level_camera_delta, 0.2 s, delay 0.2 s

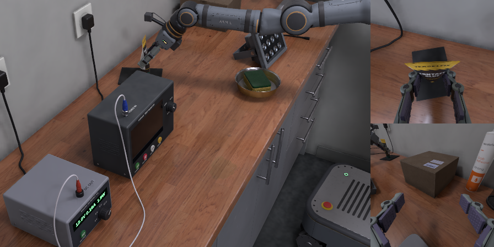R 349 793 1956, -94 27 -23, -23 1 97, 106. L -119 836 1431, -62 77 12, 18 0 98, 39. Camera 910, 1 61 79, 100 -2 0

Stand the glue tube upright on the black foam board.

R500500500500500500500 L501501499500500500497
